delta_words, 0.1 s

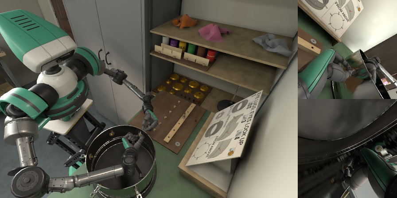R -46 715 501, 51 0 86, -71 57 41, 3, tips 17 33 106, 18 59 108, 7 45 63, -10 42 56, -22 41 52. L -21 717 534, -52 -1 -85, -85 -9 52, 0, tips 15 -39 123, 16 -53 125, 6 -45 63, -10 -43 56, -22 -41 51. Base. Camera 833, 0 68 73, 100 0 0

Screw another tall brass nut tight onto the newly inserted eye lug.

R left 1 down 2 tipnear 5 tipright 8 open 4t500496501i500503500m500500500r500500500l500500500 L left 2 down 1 tipaway 8 tipleft 12 open 1t501489496i502511496m500500500r500500500l500500500 B500500500
